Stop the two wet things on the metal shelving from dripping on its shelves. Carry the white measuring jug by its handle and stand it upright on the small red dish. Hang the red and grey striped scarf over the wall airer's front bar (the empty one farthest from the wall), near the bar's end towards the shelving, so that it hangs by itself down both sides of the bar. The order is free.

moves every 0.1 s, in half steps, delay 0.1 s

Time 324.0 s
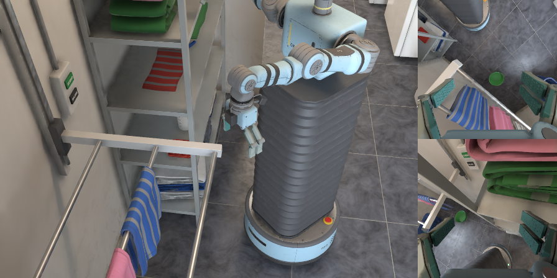C545 R484704642442574466483529594120e524699708 L517735483500600500559500420120e565688518

hold
R502504494501496498500
R508524470502484491500
R520554435500466477500
R543582402497448465500e446530471
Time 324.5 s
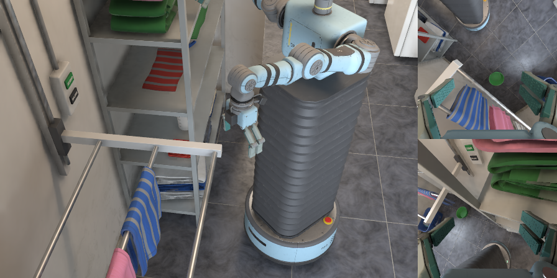C545 R485708638448577462476529593120e522699707 L517735483500600500559500420120e565689518

R573604382491434450500e434548465
R604604381481428440500e436568461
R626584395471434432500e448584463
R629554417465446433500e467588467
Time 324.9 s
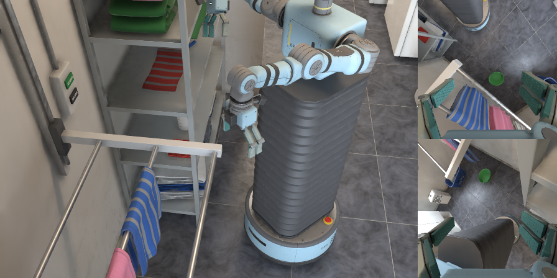C545 R503730613504581442451552570120e510709700 L517735482500600500559500420120e565689518

R613528441465462438500e482580474
R589510460470476447500e495570484 Le502496501
R557500475480486464500e501548488 Le502490501
R524496488491494483500
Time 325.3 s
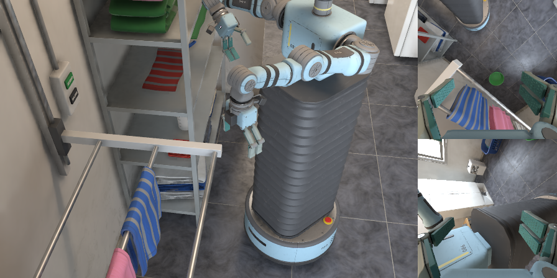C545 R525736601550555433465583543120e505727695 L517735483500600500559500420120e564690518

R505498496496498495500
R500500500
hold
hold
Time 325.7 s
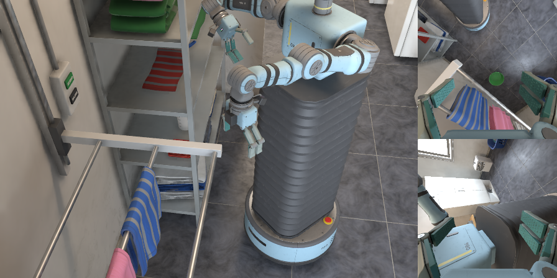C545 R526736600553551432469586540120e505729694 L517735483500600500559500420120e565689518

R496516502503502502500 L504504498503504502500
R487540500507506508500 L506512495509510504500
R477566500512510514500 L509520489514518508500
R469588504517514521500 L511530483517524513500
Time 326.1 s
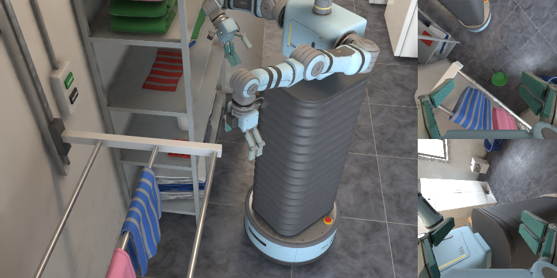C545 R524742600550555433467584544120e506729695 L518737482498600505555505417120e565689516

R464600510522516524500 L512532481519526517500
R462600516522518524500 L513530483518526519500
R460600522521518526500 L516528482517526521500
R460598530521518529500 L516528482516526522500
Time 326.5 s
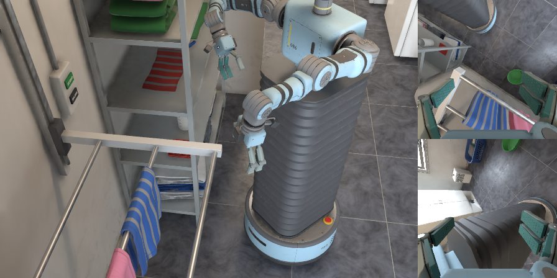C545 R516764602532570436461571558120e509731697 L521744478487597521535524409120e570693509

R458594536522520530500 L516526479513524525500
R456590542522520530500 L517524478512524527500
R455582546522520530500 L518522476509522527500
R455572549520522530500 L522522474507520530500
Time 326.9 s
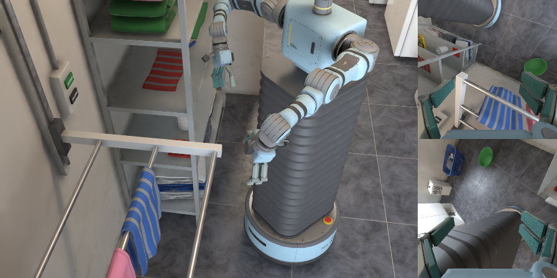C545 R507785610508583444457553573120e514733700 L524750474474591534511538408120e575700502

R454562553520522530500 L523520473504520531500
R451554558520520530500 L525516471501518531500
R447546560518522532500 L526514469499516534500
R444540563518522532500 L529512469498516536500
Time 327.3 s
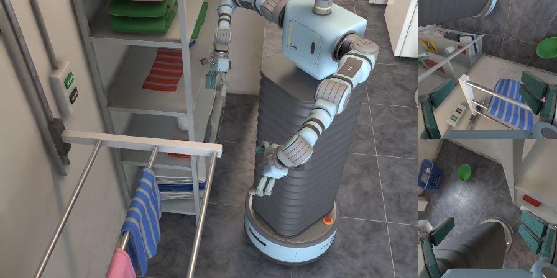C545 R497799621482588456459534585120e517732703 L529754468459581541487540409120e582705496

R445532566517522531500 L530510468494514534500
R445526569517522531500 L531510466492512534500
R443524575516522532500 L534508466489510534500
R442520579513522533500 L537504465487510533500
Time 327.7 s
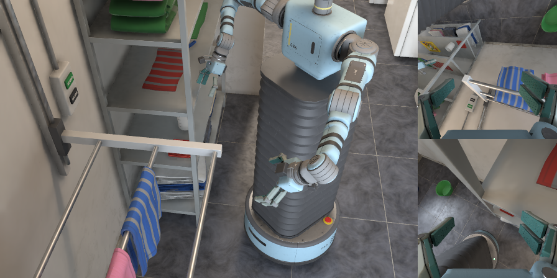C545 R485806635457586471468515593120e520731705 L536756461443570543468529410120e591709491

R442514582513520533500 L538502464483508532500
R443510587513520533500 L539502462481506531500
R444506593513520533500 L536500467484504528500
R445504599513520533500 L529498475486502522500
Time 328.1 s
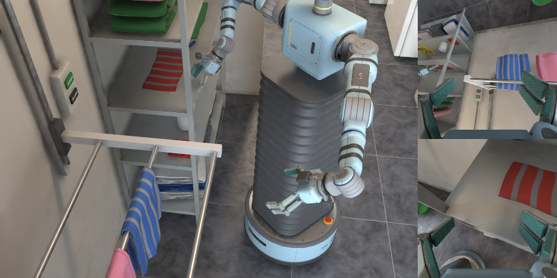C545 R472810653435575485479501598120e521728706 L545756453430560539457509410120e599713488

R447500605510520533500 L519498485490500513500
R451496606510518530500
R457494606508518529500
R460490608507516528500
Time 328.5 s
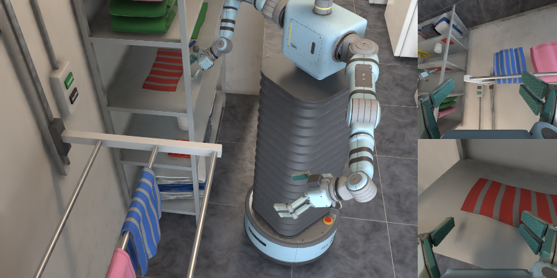C545 R461810675419559499492491599120e523727708 L548756450425556536457500410120e604713487

R464484609508516526500 L500500500500500500500
R468480607506514525500
R474480596506512522500
R483482575505510516500
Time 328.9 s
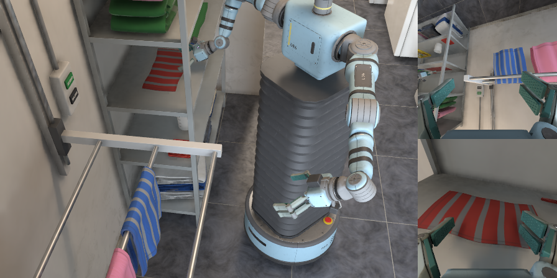C545 R454807698410544509503487599120e526728709 L548756450425556536457500410120e604713487

R489488550503508512500
hold
hold
R500498500
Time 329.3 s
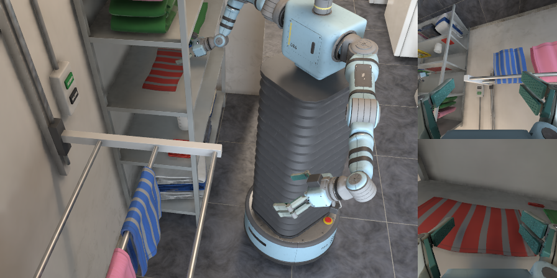C545 R452806706408537513508486599120e529730710 L548756450425556536457500410120e604713487

R500498500500502500487
R494502505499502494500
R485508513499502489466 L500500500
R474518521498502483500
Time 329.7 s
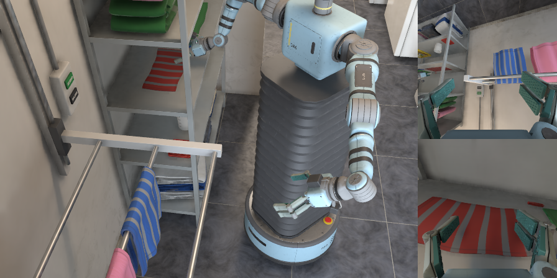C545 R451806707409539514509486599107e527729710 L548756450425556536457500410120e604713487

R468524526497502478471
R465528529497504475500
R465534529499504479500
R474534521497502488500
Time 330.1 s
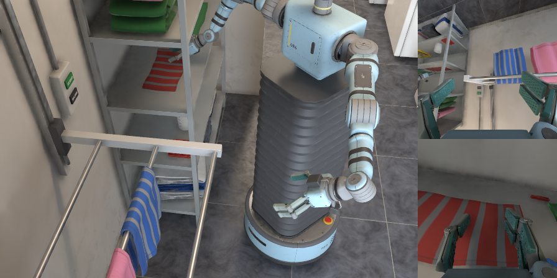C545 R443811713417554515508486599070e524729708 L548756450425556536457500410120e604714487

R486528509
R495520504
hold
hold
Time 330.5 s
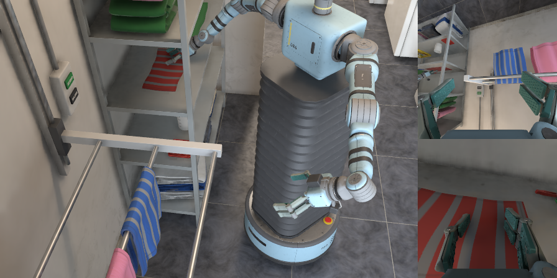C545 R440817715419557514508487599070e529740706 L548756450425556536457500410120e604714487

R500500500
hold
hold
R500502500
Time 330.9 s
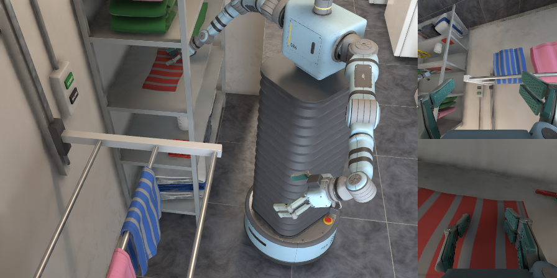C545 R440817715419557514508487599070e529741706 L548756450425556536457500410120e604714487

R500506500
R500508500
R500510500
hold
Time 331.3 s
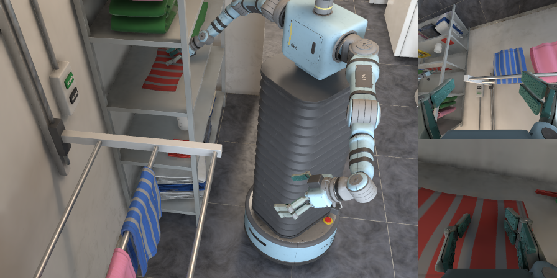C545 R440817715419557514508487599070e529742706 L549756450425556536457500410120e604714487

R500510503500500497500
R500512503
hold
R500512503
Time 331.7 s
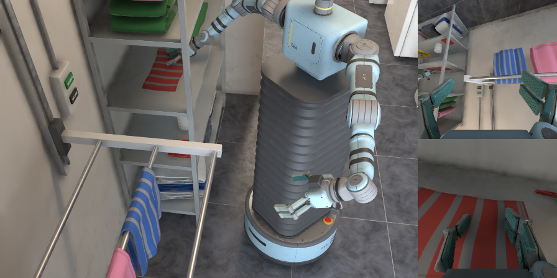C545 R440817715419556515509487599070e529742706 L549756449425556536457500410120e604714487

R500512503500500497485
R500512503500498497500
R499512504502498497490
R499514502502496497490
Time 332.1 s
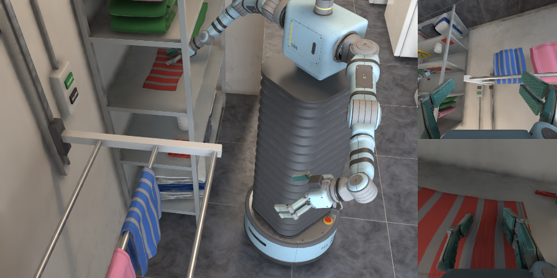C545 R441817715419556515508485599057e529742706 L549756449425556536457500410120e604714487

R497514500504494495490
R498514503509492494490
R498516503512490494490
R499514504514490495490
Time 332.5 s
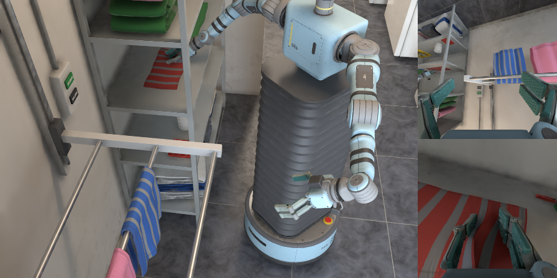C545 R440817714419556514503479598047e529743706 L549757449425556536457500410120e604714487

R500512507511492496490
R499512504506494495490
R499514504501498496490
R499514502498500496490
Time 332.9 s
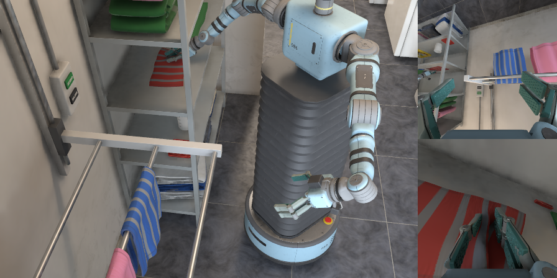C545 R441817715419556515497471596027e529742706 L549756450425556536457500410120e604714487

R500514500497500498490
R498516499497500498490
R497516500495500496491
R497516500495500496493
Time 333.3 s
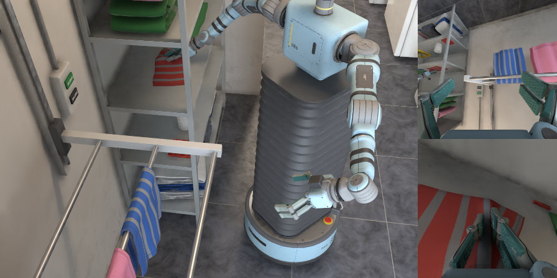C545 R441817715419556516498470595012e529742706 L549756449425556536457500410120e604714487

R497518500495500496494
hold
hold
hold
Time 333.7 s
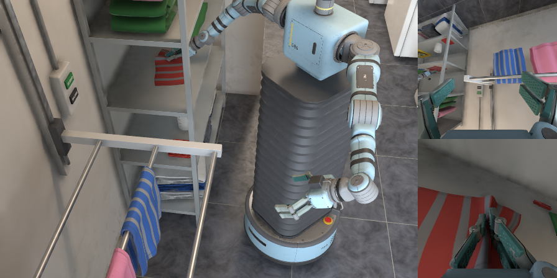C545 R441817715419556516498470595007e529742706 L549757449425556536457500410120e604714487

hold
hold
hold
hold
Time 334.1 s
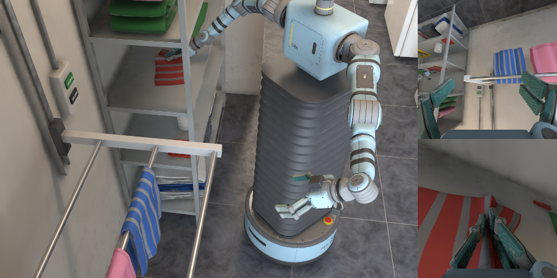C545 R441817715419556516498470595007e529742706 L549757449425556536457500410120e604714487

hold
hold
hold
hold
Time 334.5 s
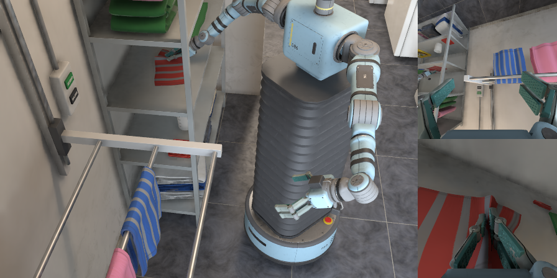C545 R441817715419556516498470595007e529742706 L549757449425556536457500410120e604714487

R498500496495502504500
R503490487491502511500
R505472481491504518500
R509456474492506524500
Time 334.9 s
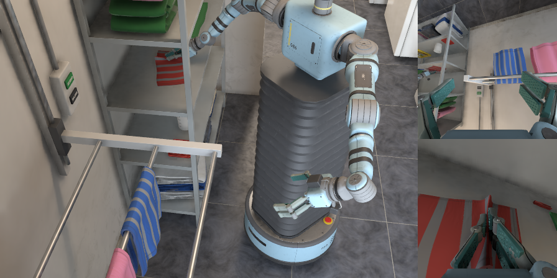C545 R441815713416552515501473596003e529741707 L548756450425556536457500410120e604714487

R511454473495506524500
R509462479495504519500
R503480490
R500494497498500503500
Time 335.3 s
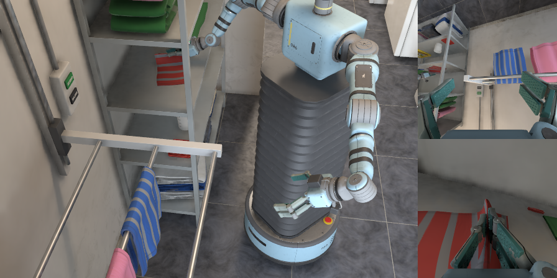C545 R443806708410540517508478597003e529735709 L548756450425556536457500410120e604714487

R499502502499500502500
hold
hold
hold
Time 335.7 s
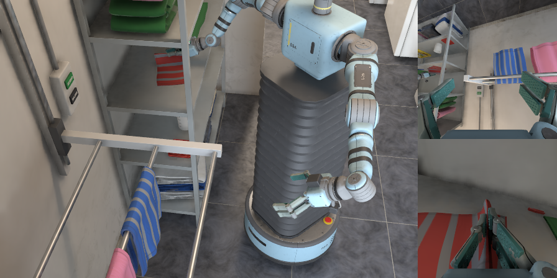C545 R443807709409539516508478597003e529735709 L548756450425556536457500410120e604714487

hold
R500498500
R500498500
hold
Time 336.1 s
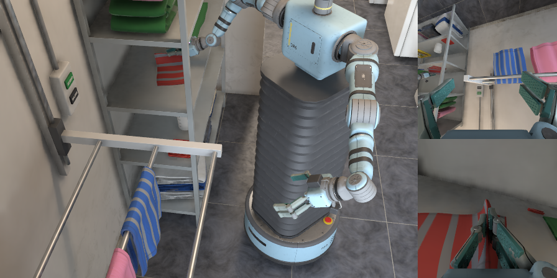C545 R443806708409539516508478597003e529735709 L548756450425556536457500410120e604714487

hold
hold
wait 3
R507498475499494502500
R516496447497486500500
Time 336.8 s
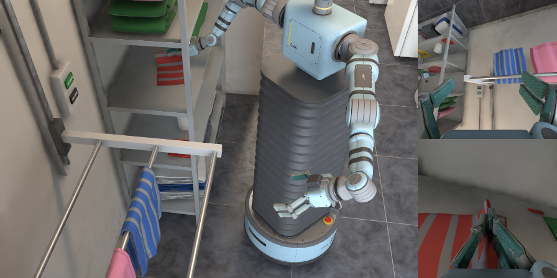C545 R443806708409539516508478597003e528734709 L548756450425556536457500410120e604714487

R524494420494480501500
R531492400493474502500
R536490394493470502500
R540488395492468501500
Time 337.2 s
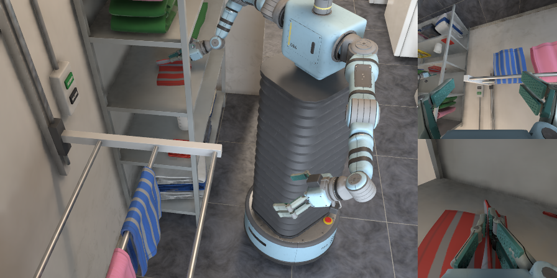C545 R448805692408538503495481598003e528732709 L548756450425556536457500410120e604714487

R545488396493466500500
R549488397491466498500
R552486399490466500500
R557488403491464498500
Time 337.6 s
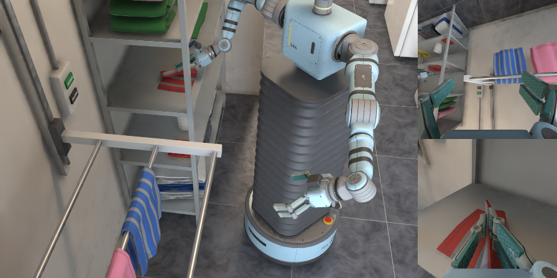C545 R458802670410538480473486595003e528731710 L548756450425556536457500410120e604714487

R564490403491462498500
R567490405491460496500
R567494413492460494500
R566500420492460494500
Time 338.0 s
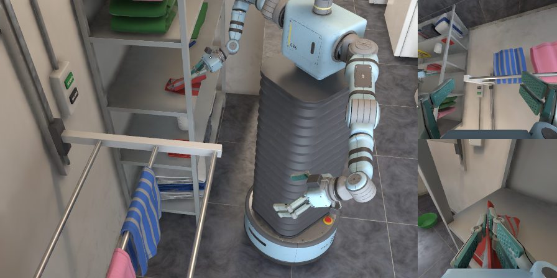C545 R471800649419538455449492586003e532732711 L548756450425556536457500410120e604714487

R568504424495460494500
R563506427496460492500
R554504426496458492500
R544502423498460493500
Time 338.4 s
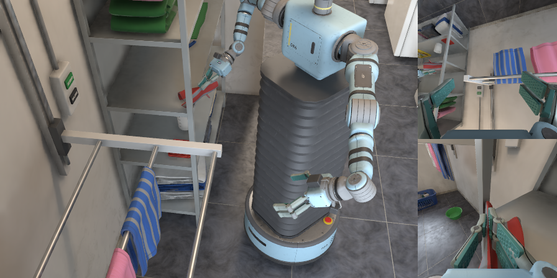C545 R485801633436539434427498569003e539737712 L548756450425556536457500410120e604714487

R527498438499470494500
R513496457499478494500
R508494463501482496500
R508494463500484497500
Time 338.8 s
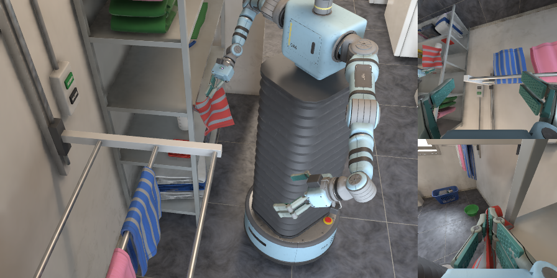C545 R492801621452540422415501552003e542744709 L548756450425556536457500410120e604714487

R510490460500484497500
R509482446500480497500
R504472422504474498500
R499458406507472498500
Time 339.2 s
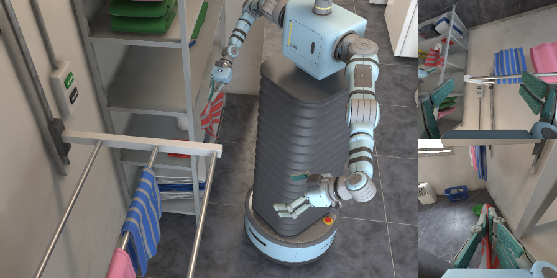C545 R494799611465540415408504539003e541750706 L548756450425556536457500410120e604714487

R496446404505474496500
R498438410504478498500
R499430413504480501500
R496424419503482502500
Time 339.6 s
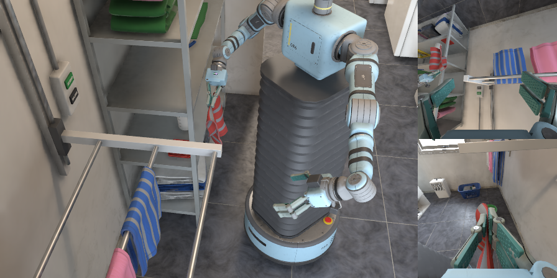C545 R493788590482544412403504522003e537767691 L548756450425556536457500410120e604714487

R497418422502482501500
R499416426502484501500
R499412429500486503500
R500412432500488503500
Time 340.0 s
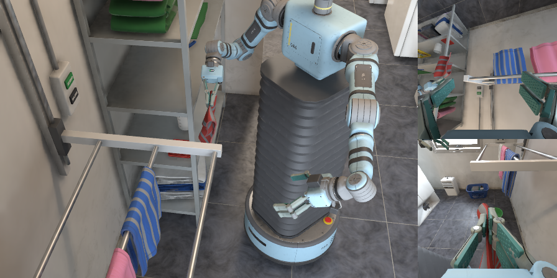C545 R493771573492546412400502510003e527777665 L548756450425556536457500410120e604714487

R500410434499488502500
R499408436499488502500
R498410440499488502500
R499408442500488500500
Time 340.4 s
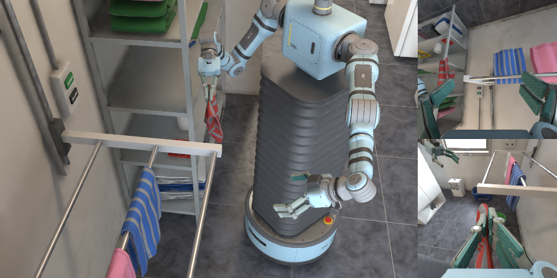C545 R492752558500547412400501500003e516774635 L548756450425556536457500410120e604714487

R498410443500490500500
R498408440499490502500
R499410442497490500500
R501410440497490500500
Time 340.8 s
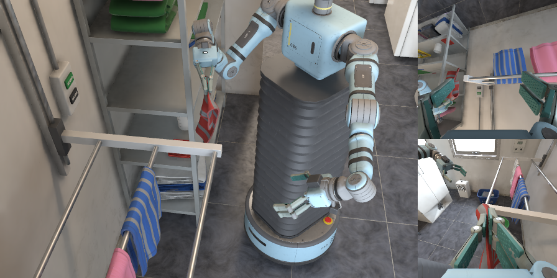C545 R492732545508547412400501491003e508758612 L548756450425556536457500410120e604714487

R501414436497492500500
R502418431494492501500
R506422424494492501500
R508436418493494500500
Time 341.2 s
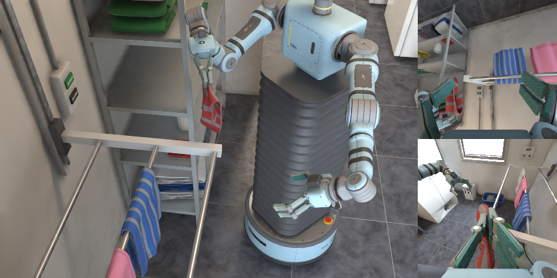C545 R493713530517547413402501482003e506739597 L548756450425556536457500410120e604714487

R509452409491494498500
R513472401491494498500
R513490394488496499500
R517508395488498499500
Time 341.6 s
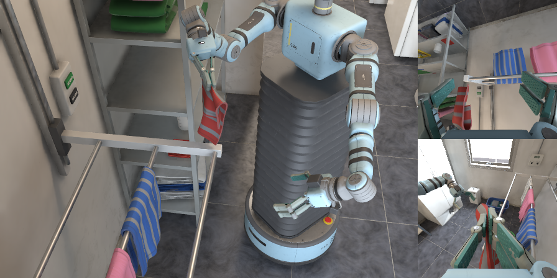C545 R496702510524544414403502474003e510721588 L548756450425556536457500410120e604714487

R522520396486500499500
R521524413486504499500
R518524431488504499500
R510518454
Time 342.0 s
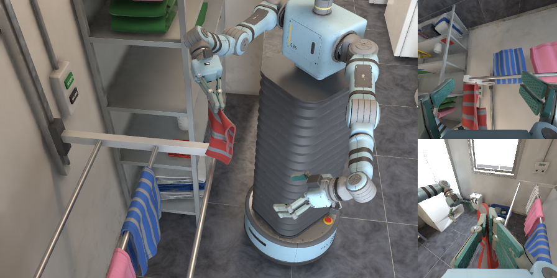C545 R501704490528538412405501470003e516711583 L548756450425556536457500410120e604714487

R499508482494506501500
R492502497
hold
hold
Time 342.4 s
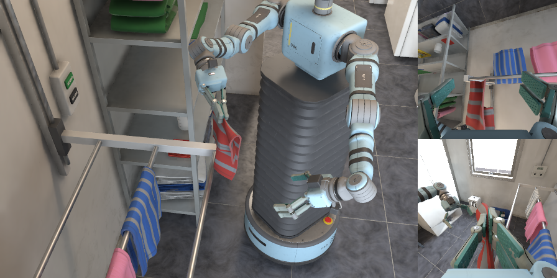C545 R504707482526535410404499472003e518709582 L548756450425556536457500410120e604714487

hold
hold
R499502502
hold
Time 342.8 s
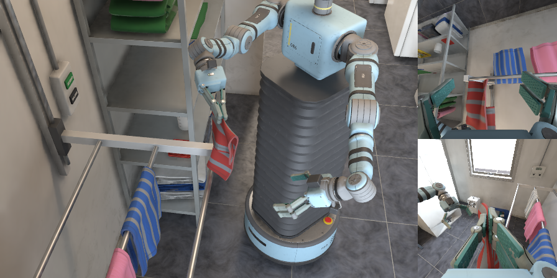C545 R503707482525534410404499473003e518710582 L548756450425556536457500410120e604714487

hold
R499498502
hold
hold
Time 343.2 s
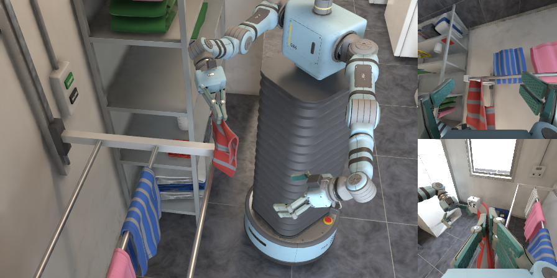C545 R503708482525534409404500473003e518710582 L548756450425556536457500410120e604714487

hold
hold
R499500502
hold
